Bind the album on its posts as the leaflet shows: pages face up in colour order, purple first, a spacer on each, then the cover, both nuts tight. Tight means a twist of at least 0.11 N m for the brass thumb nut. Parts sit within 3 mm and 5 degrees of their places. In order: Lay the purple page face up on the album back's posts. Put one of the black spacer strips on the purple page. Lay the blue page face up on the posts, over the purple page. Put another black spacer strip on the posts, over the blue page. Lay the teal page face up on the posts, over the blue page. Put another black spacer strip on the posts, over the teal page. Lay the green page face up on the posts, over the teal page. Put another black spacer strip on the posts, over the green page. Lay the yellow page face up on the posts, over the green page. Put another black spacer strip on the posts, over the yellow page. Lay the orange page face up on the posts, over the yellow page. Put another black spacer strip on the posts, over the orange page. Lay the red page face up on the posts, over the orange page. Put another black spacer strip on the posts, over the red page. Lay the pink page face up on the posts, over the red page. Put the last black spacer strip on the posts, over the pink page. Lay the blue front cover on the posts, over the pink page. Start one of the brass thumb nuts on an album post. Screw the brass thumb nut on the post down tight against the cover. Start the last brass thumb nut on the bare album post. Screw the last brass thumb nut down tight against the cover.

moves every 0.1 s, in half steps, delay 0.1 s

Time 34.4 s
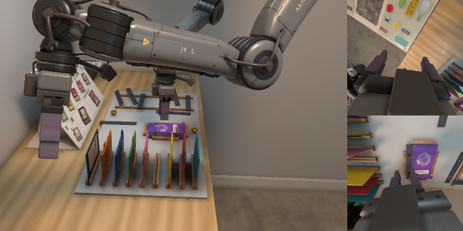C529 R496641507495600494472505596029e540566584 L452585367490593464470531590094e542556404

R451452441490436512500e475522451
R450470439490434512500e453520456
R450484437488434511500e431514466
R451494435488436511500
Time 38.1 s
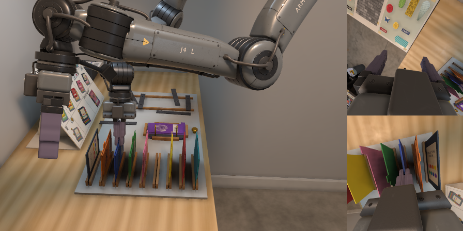C529 R465644463500594466400500502004e499568556 L452585367490593464470531590094e542556404

R502436536
R501418557
R500420582
R500434602e495476584
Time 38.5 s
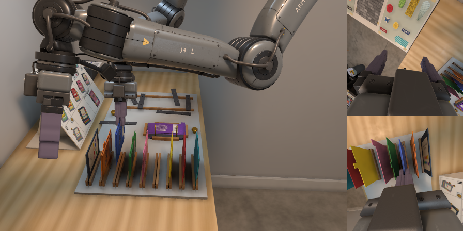C529 R466630473499594465400500502004e500567563 L452585367490593464470531590094e542556404

R502456616497504495500e478450619
R509474622491510489500e494436636
R523488622483520480500
R534494613475530473500
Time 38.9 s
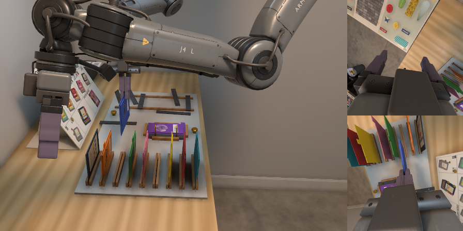C529 R468621501503591459401508510004e502555594 L452585367489593465470531590094e542555404

R542496601466538469500
R546498589462542465500
R549502578461544463500e602452565
R549506565461544463500e603470538
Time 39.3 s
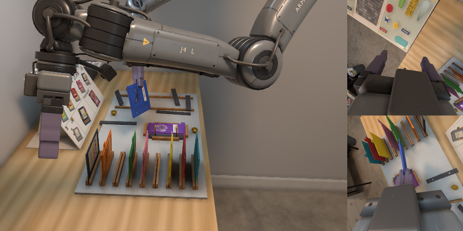C529 R478621521508575435414538533004e522542614 L452585368489593465470531590094e542555404

R548512555461546463500
R547514544463546464500
R547518531463546464500
R546524520461546463500
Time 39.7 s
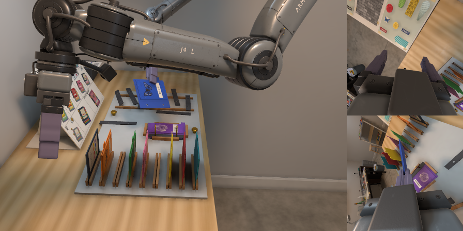C529 R487623530502555417438566542004e538540616 L452585367490593465470531590094e542555404

R546530508461544463500
R544534501463544464500
R540544498463544464500
R538556499465542464500
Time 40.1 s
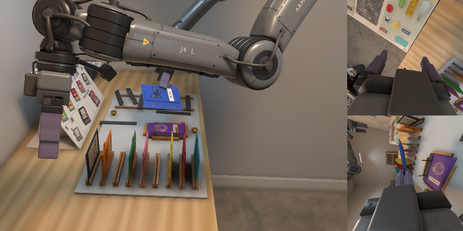C529 R497630532483531406474590534004e553545608 L452585367490593464470531590094e542555404

R528560498471534472500
R519556500479524479500
R508540500489512488500
R502524501497504495500
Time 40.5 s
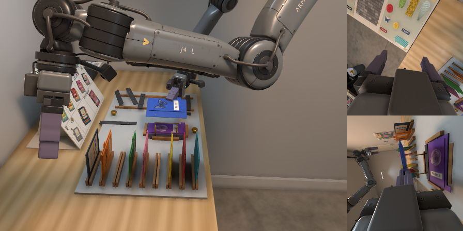C529 R503642532465517408499598518004e554555597 L452585367490593464470531590094e542555404

hold
R500502500500500500500
hold
hold
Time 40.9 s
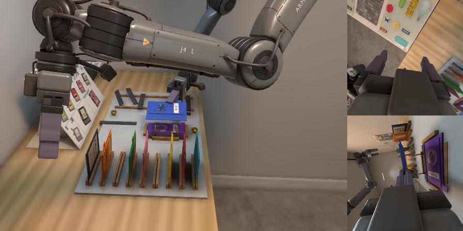C529 R503644532465516408500598517004e552557595 L452585367490593464470531590094e542555404

hold
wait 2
R501510498
R501520498498500499500
R500528500
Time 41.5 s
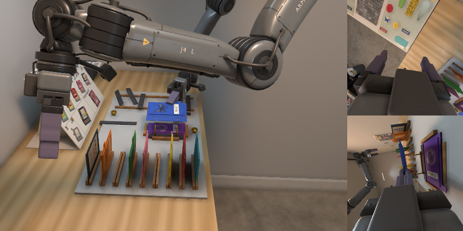C529 R503646532465516408500599517004e551557595 L452585367490593464470531590094e542555404

R500532500
R498530499
R498526499504500501500
R498528499508500500500
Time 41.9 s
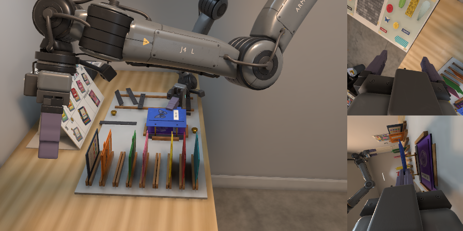C529 R503653532465516408500598517004e543562591 L452585367490593464470531590094e542555404

R499532498513500500500
R499528498513500500500
R501520498509500499500
R501512498
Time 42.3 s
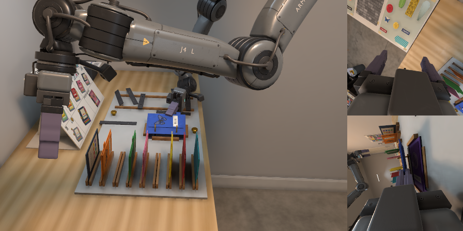C529 R502658532465523409500597525004e542563590 L452585367490593464470531590094e542555404

hold
R500500500
hold
R500500500500500500525
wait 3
